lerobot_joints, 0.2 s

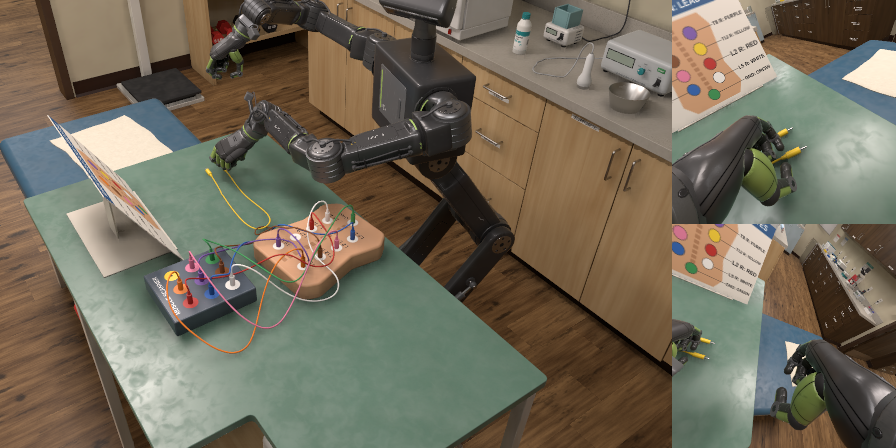R joints 98 72 -76 111 73 -85 48, 481 -351 1108, 0 1 -100, 99 -17 0, 11, tips 18 28 106, 18 66 108, 6 43 74, -10 40 66, -21 39 59. L joints 78 -4 -89 76 41 -70 98, 529 -182 925, 1 -33 -94, -100 -7 1, 9, tips 17 -30 106, 18 -64 108, 6 -44 74, -10 -41 66, -22 -39 60. Torso joints 426. Base. Camera 799 1439 1989, -28 -73 -62, -94 34 1
{"right_j1.pos": 98.0, "right_j2.pos": 71.9, "right_j3.pos": -75.8, "right_j4.pos": 111.4, "right_j5.pos": 72.8, "right_j6.pos": -84.7, "right_j7.pos": 47.8, "right_grip.pos": 12, "right_thumb_x.pos": 17.7, "right_thumb_y.pos": 28.3, "right_thumb_z.pos": 106.0, "right_index_x.pos": 17.7, "right_index_y.pos": 65.8, "right_index_z.pos": 107.6, "right_middle_x.pos": 6.5, "right_middle_y.pos": 43.4, "right_middle_z.pos": 74.1, "right_ring_x.pos": -9.8, "right_ring_y.pos": 39.9, "right_ring_z.pos": 65.8, "right_little_x.pos": -21.0, "right_little_y.pos": 39.2, "right_little_z.pos": 59.4, "left_j1.pos": 77.7, "left_j2.pos": -4.1, "left_j3.pos": -89.0, "left_j4.pos": 75.7, "left_j5.pos": 40.7, "left_j6.pos": -70.0, "left_j7.pos": 97.9, "left_grip.pos": 10, "left_thumb_x.pos": 17.2, "left_thumb_y.pos": -29.6, "left_thumb_z.pos": 106.2, "left_index_x.pos": 17.8, "left_index_y.pos": -64.5, "left_index_z.pos": 107.7, "left_middle_x.pos": 6.2, "left_middle_y.pos": -43.5, "left_middle_z.pos": 74.3, "left_ring_x.pos": -9.6, "left_ring_y.pos": -40.6, "left_ring_z.pos": 66.5, "left_little_x.pos": -21.7, "left_little_y.pos": -39.5, "left_little_z.pos": 59.7, "t1.pos": 425.9, "forward.pos": 0.0, "left.pos": 0.0, "turn_left.pos": 0.0}

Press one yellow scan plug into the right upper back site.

{"right_j1.pos": 98.0, "right_j2.pos": 71.9, "right_j3.pos": -75.8, "right_j4.pos": 111.4, "right_j5.pos": 72.8, "right_j6.pos": -84.7, "right_j7.pos": 47.8, "right_grip.pos": 12, "right_thumb_x.pos": 17.8, "right_thumb_y.pos": 28.3, "right_thumb_z.pos": 106.0, "right_index_x.pos": 17.7, "right_index_y.pos": 65.7, "right_index_z.pos": 107.6, "right_middle_x.pos": 6.5, "right_middle_y.pos": 43.1, "right_middle_z.pos": 74.1, "right_ring_x.pos": -9.8, "right_ring_y.pos": 40.3, "right_ring_z.pos": 65.7, "right_little_x.pos": -21.6, "right_little_y.pos": 39.0, "right_little_z.pos": 59.5, "left_j1.pos": 77.8, "left_j2.pos": -4.0, "left_j3.pos": -88.9, "left_j4.pos": 75.7, "left_j5.pos": 40.8, "left_j6.pos": -70.0, "left_j7.pos": 97.7, "left_grip.pos": 10, "left_thumb_x.pos": 17.3, "left_thumb_y.pos": -29.5, "left_thumb_z.pos": 106.2, "left_index_x.pos": 17.5, "left_index_y.pos": -63.9, "left_index_z.pos": 107.9, "left_middle_x.pos": 6.2, "left_middle_y.pos": -43.6, "left_middle_z.pos": 74.2, "left_ring_x.pos": -9.6, "left_ring_y.pos": -40.6, "left_ring_z.pos": 66.6, "left_little_x.pos": -21.4, "left_little_y.pos": -39.7, "left_little_z.pos": 59.8, "t1.pos": 425.9, "forward.pos": 0.0, "left.pos": 0.2, "turn_left.pos": 0.0}
